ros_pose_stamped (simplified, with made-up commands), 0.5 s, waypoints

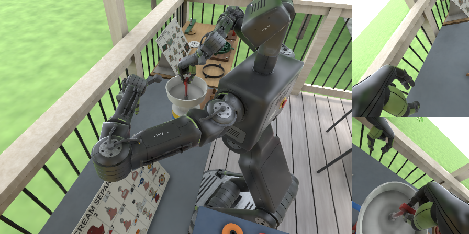R 335 6 365, 0 0 -100, 93 37 0, 1, tips 16 35 124, 17 57 125, 6 45 63, -10 43 56, -22 42 51. L 423 257 311, -1 0 -100, -98 18 1, 33, tips 15 -22 124, 23 -70 125, 6 -71 125, -10 -40 66, -21 -39 60. Base. Camera -175 636 964, 47 -51 -72, -74 -67 -1
right_pose: {position: {x: 0.3354, y: 0.0064, z: 0.3649}, orientation: {x: -0.561, y: -0.828, z: 0.002, w: 0.001}}
right_gripper: {position: 0.0011}
right_thumb: {thumb_x: 0.0161, thumb_y: 0.0349, thumb_z: 0.1239}
right_index: {index_x: 0.0167, index_y: 0.0573, index_z: 0.1254}
right_middle: {middle_x: 0.0063, middle_y: 0.0446, middle_z: 0.0630}
right_ring: {ring_x: -0.0099, ring_y: 0.0430, ring_z: 0.0555}
right_little: {little_x: -0.0219, little_y: 0.0417, little_z: 0.0507}
left_pose: {position: {x: 0.4234, y: 0.2572, z: 0.3107}, orientation: {x: 0.639, y: -0.769, z: -0.002, w: 0.004}}
left_gripper: {position: 0.0335}
left_thumb: {thumb_x: 0.0148, thumb_y: -0.0223, thumb_z: 0.1243}
left_index: {index_x: 0.0234, index_y: -0.0704, index_z: 0.1249}
left_middle: {middle_x: 0.0060, middle_y: -0.0711, middle_z: 0.1252}
left_ring: {ring_x: -0.0100, ring_y: -0.0400, ring_z: 0.0658}
left_little: {little_x: -0.0210, little_y: -0.0387, little_z: 0.0600}
base: {forward: 0.0000, left: 0.0000, turn_left: 0.000}

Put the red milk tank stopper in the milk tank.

right_pose: {position: {x: 0.3344, y: 0.0067, z: 0.3594}, orientation: {x: -0.561, y: -0.828, z: 0.002, w: 0.001}}
right_gripper: {position: 0.0000}
right_thumb: {thumb_x: 0.0177, thumb_y: 0.0499, thumb_z: 0.1190}
right_index: {index_x: 0.0189, index_y: 0.0425, index_z: 0.1197}
right_middle: {middle_x: 0.0063, middle_y: 0.0441, middle_z: 0.0635}
right_ring: {ring_x: -0.0100, ring_y: 0.0428, ring_z: 0.0556}
right_little: {little_x: -0.0216, little_y: 0.0417, little_z: 0.0507}
left_pose: {position: {x: 0.4234, y: 0.2574, z: 0.3107}, orientation: {x: 0.639, y: -0.769, z: -0.002, w: 0.004}}
left_gripper: {position: 0.0337}
left_thumb: {thumb_x: 0.0149, thumb_y: -0.0223, thumb_z: 0.1244}
left_index: {index_x: 0.0235, index_y: -0.0704, index_z: 0.1250}
left_middle: {middle_x: 0.0059, middle_y: -0.0719, middle_z: 0.1251}
left_ring: {ring_x: -0.0100, ring_y: -0.0402, ring_z: 0.0649}
left_little: {little_x: -0.0207, little_y: -0.0386, little_z: 0.0601}
base: {forward: 0.0002, left: 0.0000, turn_left: 0.000}
